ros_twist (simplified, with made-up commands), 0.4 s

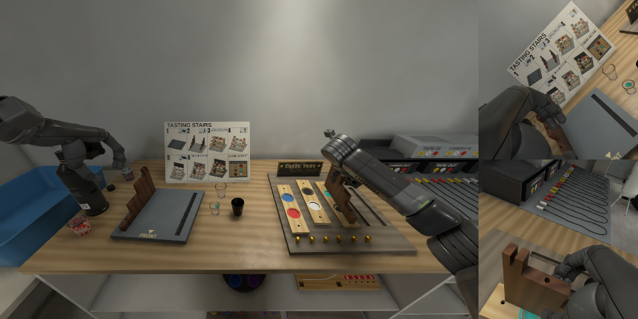R 594 -392 124, 34 -1 -94, -2 -100 0, 33, tips 15 23 124, 24 70 125, 6 71 125, -10 40 66, -22 39 59. L 403 300 307, 8 -3 -100, -96 26 -9, 36, tips 16 -21 124, 23 -72 125, 6 -72 126, -10 -40 66, -22 -39 60. Base. Head 0 29. Camera 107 0 517, 85 0 -52, 0 -100 0

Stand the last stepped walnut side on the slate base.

right_twist: {linear: {x: 0.000, y: 0.000, z: 0.000}, angular: {x: 0.00, y: 0.00, z: 0.00}}
right_gripper: {position: 0.023}
right_thumb: {thumb_x: 0.000, thumb_y: 0.010, thumb_z: 0.000}
right_index: {index_x: 0.000, index_y: -0.014, index_z: 0.000}
right_middle: {middle_x: 0.000, middle_y: -0.012, middle_z: 0.000}
right_ring: {ring_x: 0.000, ring_y: 0.000, ring_z: 0.000}
right_little: {little_x: 0.000, little_y: 0.000, little_z: 0.000}
left_twist: {linear: {x: 0.000, y: 0.000, z: 0.000}, angular: {x: 0.00, y: 0.00, z: 0.00}}
left_gripper: {position: 0.036}
left_thumb: {thumb_x: 0.000, thumb_y: 0.000, thumb_z: 0.000}
left_index: {index_x: 0.000, index_y: 0.000, index_z: 0.000}
left_middle: {middle_x: 0.000, middle_y: 0.000, middle_z: 0.000}
left_ring: {ring_x: 0.000, ring_y: 0.000, ring_z: 0.000}
left_little: {little_x: 0.000, little_y: 0.000, little_z: 0.000}
cmd_vel: {linear: {x: 0.000, y: 0.000}, angular: {z: 0.000}}
head: {pan: 0.00, tilt: 0.00}
